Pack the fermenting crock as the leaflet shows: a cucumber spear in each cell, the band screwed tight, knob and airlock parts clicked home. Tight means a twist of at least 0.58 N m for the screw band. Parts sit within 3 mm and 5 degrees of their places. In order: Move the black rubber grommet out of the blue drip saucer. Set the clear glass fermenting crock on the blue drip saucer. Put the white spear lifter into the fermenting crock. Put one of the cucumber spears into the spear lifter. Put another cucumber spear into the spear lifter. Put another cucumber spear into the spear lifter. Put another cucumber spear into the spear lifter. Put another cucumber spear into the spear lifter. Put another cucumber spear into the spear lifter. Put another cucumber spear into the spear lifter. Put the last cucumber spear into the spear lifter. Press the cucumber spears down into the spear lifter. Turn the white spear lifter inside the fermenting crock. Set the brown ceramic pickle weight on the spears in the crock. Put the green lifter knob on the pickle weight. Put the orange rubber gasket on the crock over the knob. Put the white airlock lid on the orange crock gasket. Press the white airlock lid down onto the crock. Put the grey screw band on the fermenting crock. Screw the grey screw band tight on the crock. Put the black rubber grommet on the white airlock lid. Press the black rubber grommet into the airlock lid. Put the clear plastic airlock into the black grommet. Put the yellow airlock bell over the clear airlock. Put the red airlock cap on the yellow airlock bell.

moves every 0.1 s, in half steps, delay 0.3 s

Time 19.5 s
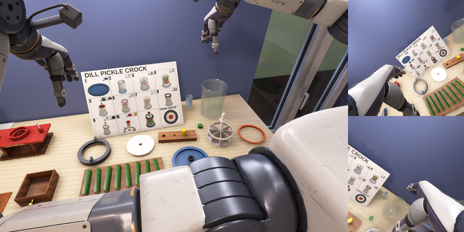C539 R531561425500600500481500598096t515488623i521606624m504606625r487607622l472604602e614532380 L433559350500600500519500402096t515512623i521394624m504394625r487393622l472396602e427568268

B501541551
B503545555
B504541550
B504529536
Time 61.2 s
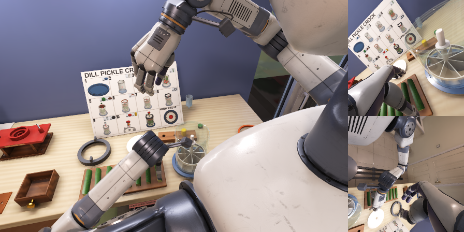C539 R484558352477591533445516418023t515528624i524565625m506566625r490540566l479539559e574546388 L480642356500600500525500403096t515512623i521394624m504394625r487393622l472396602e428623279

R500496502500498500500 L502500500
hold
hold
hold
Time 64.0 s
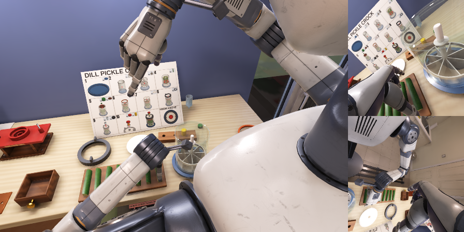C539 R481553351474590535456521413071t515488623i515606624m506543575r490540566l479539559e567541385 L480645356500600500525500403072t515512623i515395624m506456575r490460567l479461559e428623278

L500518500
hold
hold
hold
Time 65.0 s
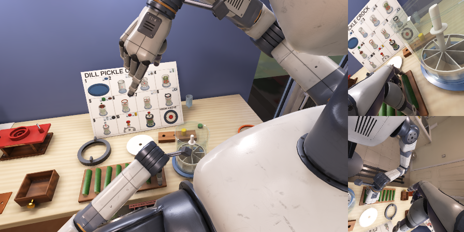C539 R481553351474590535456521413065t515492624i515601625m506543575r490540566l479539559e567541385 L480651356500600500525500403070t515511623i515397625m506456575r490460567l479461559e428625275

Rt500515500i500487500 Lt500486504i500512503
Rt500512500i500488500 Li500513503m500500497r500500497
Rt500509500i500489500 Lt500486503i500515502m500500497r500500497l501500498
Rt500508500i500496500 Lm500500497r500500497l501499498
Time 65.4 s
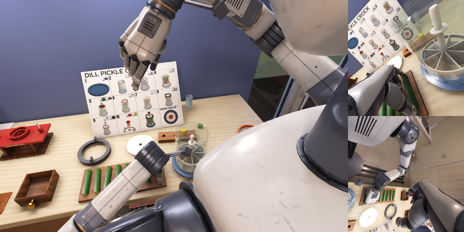C539 R481553351474590535456521413034t515512624i515579625m506543575r490540566l479539559e567541385 L480651355500600500525500403068t515510624i515399625m506456573r490460565l479460558e428625275

Rt500502500i500496500 Li500514502m500500497r500500497l501499498
Rt501503500 Lm500500497r500500497l500500498
Ri500497500
Rt501507499i501493499m500500498r500500498l500501499 Lm500500497r500499497l500500498
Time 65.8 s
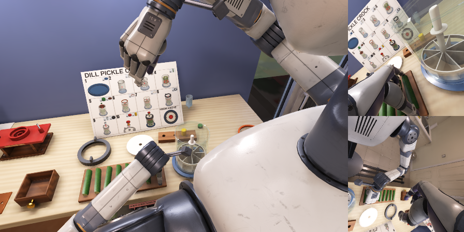C539 R481553351474590535456521413018t515523624i515569625m506543574r490540566l479539559e567541385 L480650356500600500525500403067t515510624i515400625m506456569r490460562l479460555e428625275

Rt500502500i500498500m500500499r500499500l500501500
Rt500506499i500494499m500500499r500500499l500500499 L500494500m500500497l500499498
Rt499499500i499503500m500500501r500500501l500500501 L500480500500498500500
L498462501492492492500m500499498r499499499
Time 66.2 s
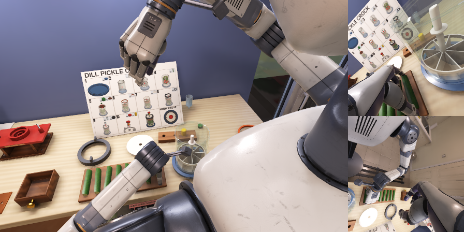C539 R481553351474590535456521413013t515527624i516566625m506543574r490540566l479539559e567541385 L480651355500600500525500403067t515510624i515400625m506456566r490460559l479460553e428625275

L493448504481484479500
L488438505467474465500e501488554
L484434504458468455500r500499499l500499500e492472560
R500510500 L484432504453464449500e470448554
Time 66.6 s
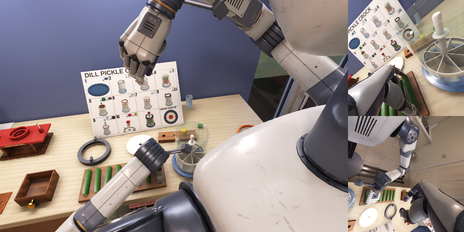C539 R481553351474590535456521413010t515529624i515565625m506543574r490540566l478539559e567541385 L480647355502600499527498404067t515510624i515400625m506456563r490459557l479459551e429624277

R500522500 L483432502451462447500e453424542
R500548500 L483432502451460447500e444412525
R500576500 L482434500451460447500e444412509
R500598500500502500500e517550516 L484436500451460447500e449414498
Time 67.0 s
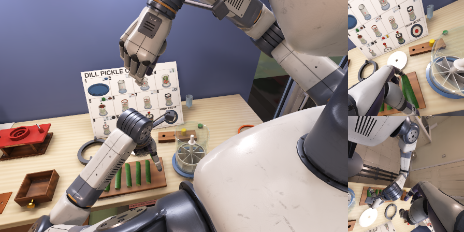C539 R481553351473590535456521413012t515528624i515566625m506543574r490540566l478540560e567542385 L478634355532592477540465416067t515510624i515400625m506455563r490458556l478458551e427619287

R500604500e519554515 L484436500449460446500e465440491
R500586500 L484436498451460447500e482472487
R500562500 L484438496452460445500
R500534500 L487442495455464448500
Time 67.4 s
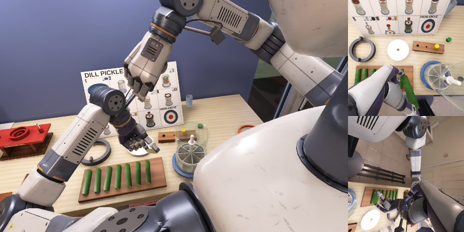C539 R481567351474590535455521413012t515528624i515566625m506543574r490540566l478540560e569549388 L477620355569564465540427445067t515510624i515400625m506455563r490458556l478458551e416602290

L489448495460468455500
L493460496467474465500
L497472497477482476500
L499486498487492485500
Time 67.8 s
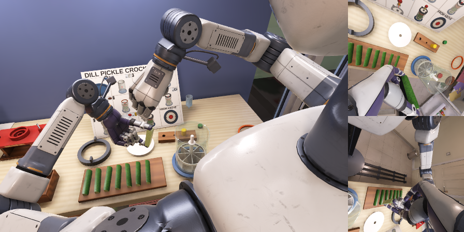C539 R481580351474590535455521413012t515528624i515566625m506543574r490540566l478540560e571556389 L475606355593523473518404481067t515510624i515400625m506455563r490458556l478458551e414599287

hold
hold
L500500500500500500500
hold
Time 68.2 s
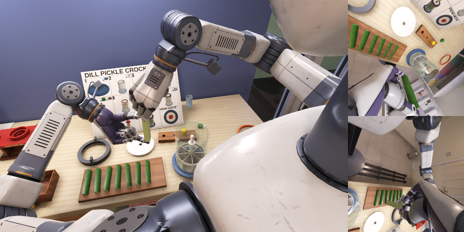C539 R481581351474590535455521413012t515528624i515566625m506543574r490540566l478540560e571557389 L474599354599501484501400499067t515510624i515400625m506455563r490458556l478458551e413600284

R500502500
R498506501
R495510505
R490516508
R487520509
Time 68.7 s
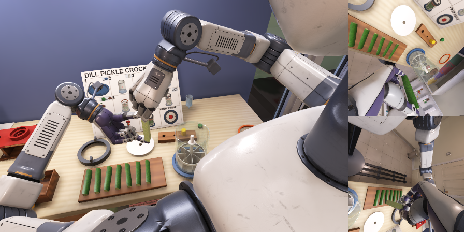C539 R481581351474590535455521413012t515528624i515566625m506543574r490540566l478540560e571557389 L474599354599500484500400500067t515510624i515400625m506455563r490458556l478458551e413600284

R487522509
R489518510
R492514508
R494510507 Lt499486503i501513502r500499499
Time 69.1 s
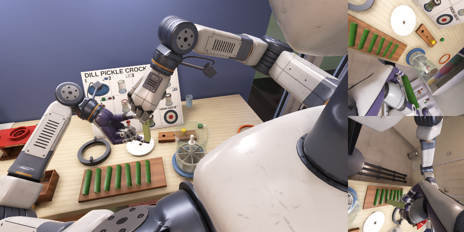C539 R479584352474590535455521413012t515528624i515566625m506543574r490540566l478540560e570558389 L474599354599500484500400500067t515510624i515400625m506455563r490458556l478458551e413600284

R497506503
hold
hold
Rt500504500i500497500
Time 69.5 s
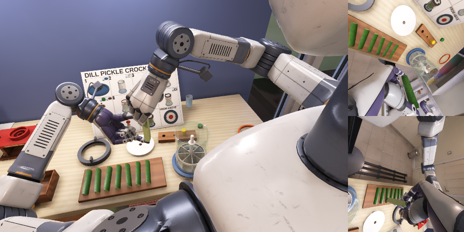C539 R478587354474590535455521413012t515528624i515566625m506543574r490540566l478540560e570560389 L474599354599500484500400500067t515510624i515400625m506455563r490457556l478458551e413600284

hold
Rt500504500
Rt500503500i500501500
Rt500503500
Rt500501500i500498500
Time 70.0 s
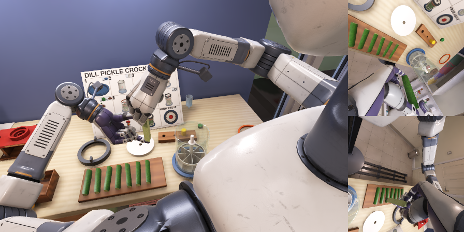C539 R477587354474590535455521413008t515531624i515565625m506543574r490540566l478540560e570560389 L474599354599500484500400500067t514510624i516400625m506455563r490457556l478458551e413600284

Rt500502499i500495499m500500498r500500498l501500498 Lt502486503
Rm500500497r500500497
Rt500502499m500500497l500500497
Rm500500497r500500497
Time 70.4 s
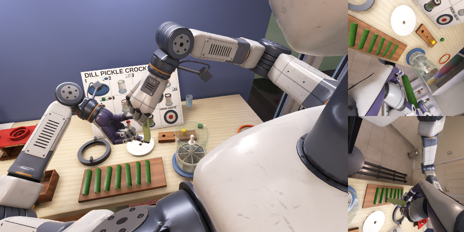C539 R477587354474590535455521413006t515533624i515565625m506543574r490540566l478540560e570560389 L474599354599500484500400500067t514510624i516400625m506455563r490457556l478458551e413600284

Rt500503500r500501498l500500498
Rm500500498r500501498 Lt500487503i500512502
Lt500494501i500506501
L498498500t500501500i500499500
Lt500502499i500498500
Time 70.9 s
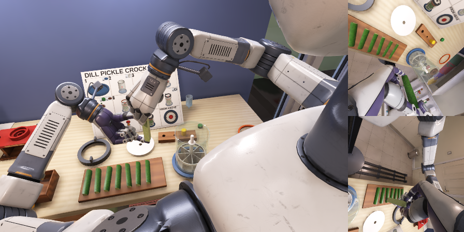C539 R477587354474590535455521413006t515533624i515563625m506543570r490540562l478540556e570560389 L474599354599500484500400500067t516510624i516400625m506455563r490457556l478458551e413600284

L496498501t500504499i500496500
L491498502t500503499i500495499m500501503r500502502l500501502
L483498502t500501500m500501506r500501504
R506500499500502500500t501503499 L466504506505502505500i500499499m500500507r500503505l501502505
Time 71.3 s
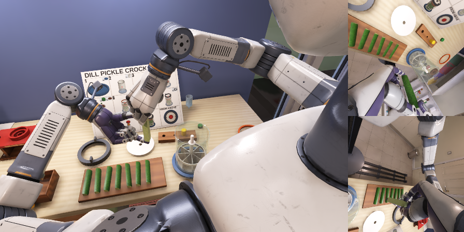C539 R477587354474590535455521413005t515533624i515563625m506543569r490541561l479540555e570560389 L474599354599500484500400500070t516511623i515397625m506455563r490457556l478458551e413600284

R515496498500508500500 L446512511510508511500m500500506r500501506l500501503
R517482496500526500500 L450520510517514516500i500501500m500500506e488470505
R509462496500552500500 L474524506521518522500r500500504l501501503e488470505
R501444496500574500500 L495526503525520525500
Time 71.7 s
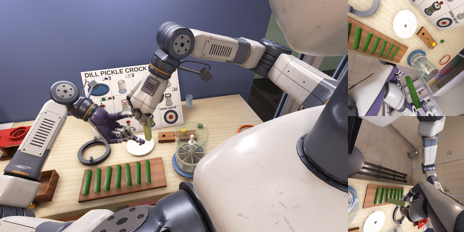C539 R479587354475590536453521414004t515534624i515563625m506543569r490541561l479540555e571560389 L467600355598504482503400497073t516513623i516394623m506456570r490460561l478460555e413598285

R495434495500588500500t499502500 L504526499527522525500r500500502l501501503
R495430497500596500500e471398468 L504526499525522525500
R496432501500600500500e467396459 L506526499524520527500r500500501
R503438503500602500500t500503499i500497500e466402453 L508528500524520527500l500500501
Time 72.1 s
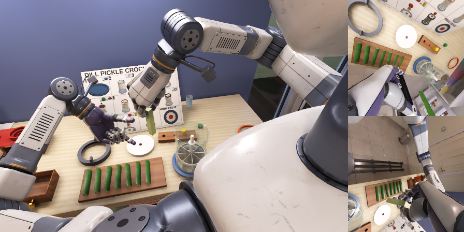C539 R481577353493590543421521443004t516534624i515563625m506543569r490541561l479540555e570548388 L464605356593522471517404480073t516513623i516395623m506456574r490460565l479461558e411595286

R511446505500602500500 L510528500527520525500
R521456507502602500500 L510526500527522525500
R531464510502600500500i501495499e489418446 L511528498525522525500
R540474512500600500500e507404438 L511528498525520525500
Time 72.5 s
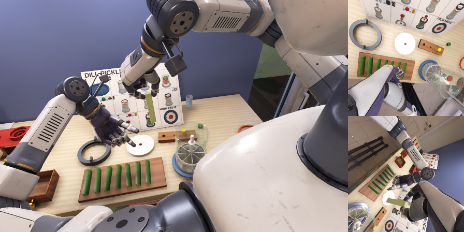C539 R482566354519590539402521498004t515534624i515563625m506543569r490541561l479540555e565533381 L465611356584541465528411463073t516513623i516395623m506456574r490460566l479461559e411594286

R551480517500602500500e517402432 L511528497525520525500
R558490516500600500500e520418435 L511526497527520525500
R564498518502600500500e519434441 L511528497526522527500
R560508517500600500500e512452451 L509528498525520525500
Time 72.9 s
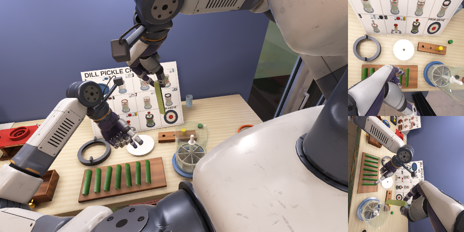C539 R489560355539590519423521561004t515534624i516562625m506543569r490541561l479540555e563516371 L466617355570561462535425444073t516513623i516395623m506456574r490460566l479461560e411595286

R555516518500600500500e506462458 L509528498525520525500
R546526515500600500500e496480474 L509530496525520525500
R538536513500600498500e492496492 L511530497527522525500
R531546510500600498500e486510505 L511530497527522525500
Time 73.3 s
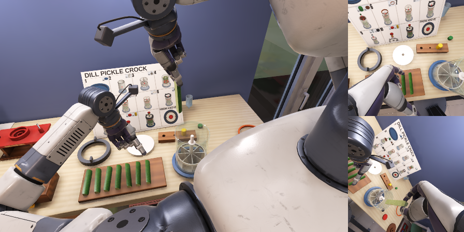C539 R501560357542590489479521596004t515534624i516562625m506543569r490541561l479540555e567503360 L467623355553578466537443427073t516513623i516395623m506456574r490460566l479461560e411595284

R522556510500600498500e486516513 L511528497525520525500e503518486
R515562506500600500500e489528528 L512530495525520525500
R511568505500600500500e494530533 L512530495525520525500
R508576502500600500500e500530533 L510530494525520525500
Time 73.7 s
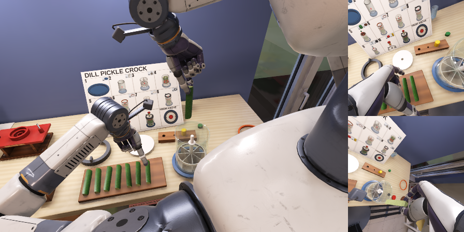C539 R508567359526590465545521587004t515534624i516562625m506543569r490541561l479540555e566501357 L469629355533591474533463413073t516513623i516395623m506456574r490460566l479461560e411597282

R508584502500598500500e508538541 L509528496523518522500
R506600499500574500500e508552551 L510526494520518519500
R504618501500540500500e499570562 L509524496518516519500
R500622500500514500500e488578557 L507522498515512516500
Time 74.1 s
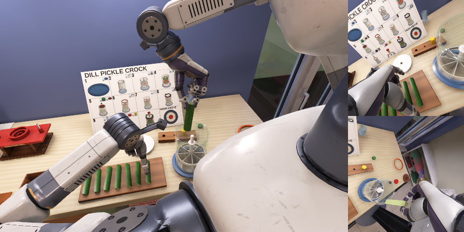C539 R509581359498590457590521539004t515534624i516562625m506543569r490541561l479540555e564506362 L470636354514598487525483405073t516513623i516395623m506456574r490460566l479461560e412600279

R498612500 L504520499510508509500
R500586500 L500518498507504504500
R500558498 L500516498503502503500
R500530498 L500512498501502502500
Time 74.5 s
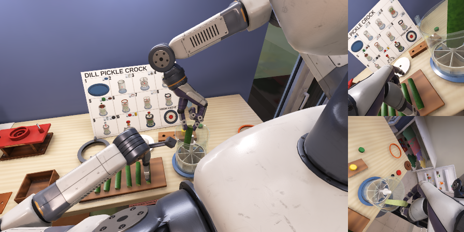C539 R509604359487590458597521514004t515534624i516562625m506543569r490541561l479540555e564518373 L471640354502600497517497401073t516513623i516395623m506456574r490460566l479461560e412602276

R500512500
L500502500
hold
hold
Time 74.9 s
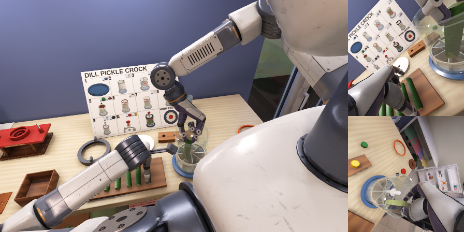C539 R509614359487590459597521514004t515534624i516562625m506543569r490541561l479540555e561526376 L471643354500600500515500401073t516513623i516395623m506456574r490460566l479461560e413603274

hold
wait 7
R499500498501496494500 L500508500
R497502495503492488500t501502499i500497499 L500518500
R495502495503490486500 L498526500
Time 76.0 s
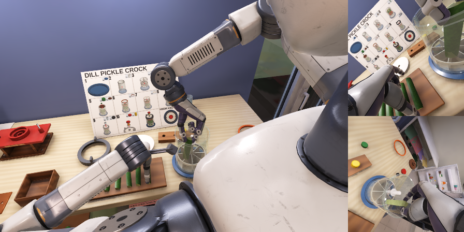C539 R509614359487590459597521514004t515534624i516562625m506543569r490541561l479540555e561526377 L471643354500600500515500401073t516513623i516395623m506456574r490460566l479461560e413603274

R495502495503490486500t501502500i500498500e475514494 L498530500
R499506498m500500501r500500501 L500528500
R500512500t500502500l500500501e496522509 L502522500
R502518500i500497499e500518510 L501512502
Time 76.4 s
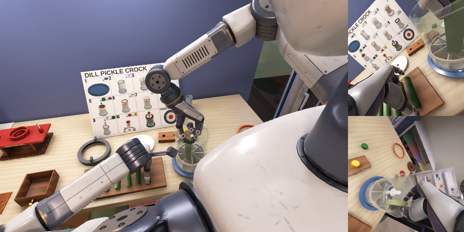C539 R509615358495591460597514520004t516534624i515562625m506543569r490541561l479540555e557526375 L471647354500600500515500401073t516513623i516395623m506456574r490460566l479461560e413604273

R500524500m500500501r500500501e498520510 L500506500
R500530502e499530514
R501534502e503540519
R503536505m500501501e502538517
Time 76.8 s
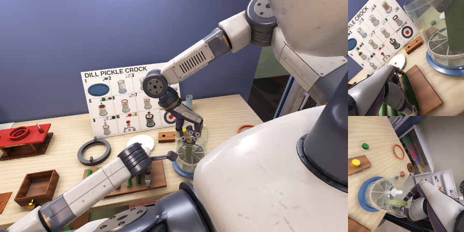C539 R509617358498592460597511522004t516534624i515562626m506543569r490541562l478540556e555530376 L471651354500600500515500401073t516513623i516395623m506456574r490460566l479461560e414606272

R503534505e498528510
R501530504t499502500
R500526500l501500501 L500500500
R498518500
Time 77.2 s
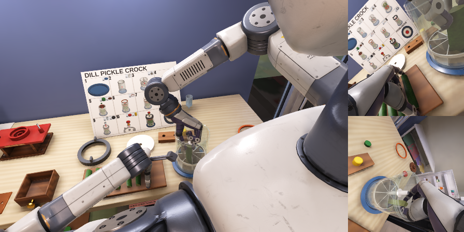C539 R509625359498592460597511522004t516534624i515562625m506544571r490541562l478540556e555538379 L471651354500600500515500401073t516513623i516395623m506456574r490460566l479461560e414606272

R498510500
R500506498
hold
hold
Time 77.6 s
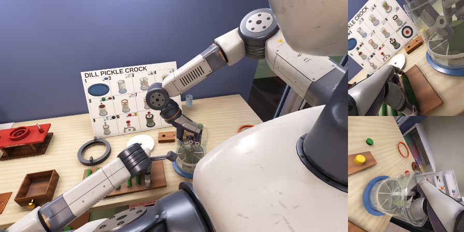C539 R509628359498592460597511522004t515534625i515562625m506544571r490541563l479540557e555540380 L471651354500600500515500401073t516513623i516395623m506456574r490460566l479461560e414606272

hold
hold
hold
hold
